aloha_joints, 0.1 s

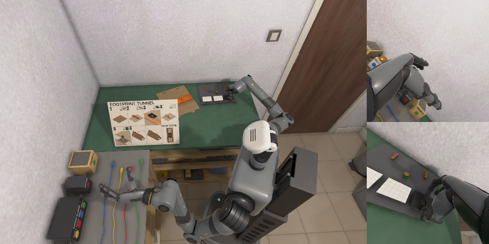R joints -39 55 55 106 -137 82 -134, 307 -664 890, 3 0 -100, 31 -95 1, 21, tips 17 21 115, 26 72 115, 6 45 64, -14 42 56. L joints 22 16 7 138 -6 -69 104, 559 304 1225, 90 -44 5, -43 -90 -5, 96, tips 17 13 122, 29 -106 123, 6 -107 125, -18 -107 121. Torso joints 570. Base. Camera 161 502 2026, 26 -56 -79, -92 -40 -2
[0.392, 0.275, 0.122, 2.416, -0.110, -1.212, 1.822, 1.00, 0.017, 0.013, 0.122, 0.029, -0.106, 0.123, 0.006, -0.107, 0.125, -0.018, -0.107, 0.121, -0.678, 0.953, 0.966, 1.855, -2.394, 1.433, -2.334, 0.22, 0.017, 0.021, 0.115, 0.026, 0.072, 0.115, 0.006, 0.045, 0.064, -0.014, 0.042, 0.056, 0.570, 0.000, 0.000, 0.000]

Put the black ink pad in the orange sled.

[0.392, 0.275, 0.122, 2.416, -0.110, -1.212, 1.822, 1.00, 0.017, 0.013, 0.122, 0.029, -0.106, 0.124, 0.006, -0.107, 0.125, -0.018, -0.107, 0.121, -0.680, 0.942, 0.943, 1.852, -2.407, 1.409, -2.325, 0.33, 0.017, 0.011, 0.112, 0.027, 0.081, 0.113, 0.006, 0.044, 0.072, -0.014, 0.040, 0.064, 0.570, 0.000, 0.000, 0.000]
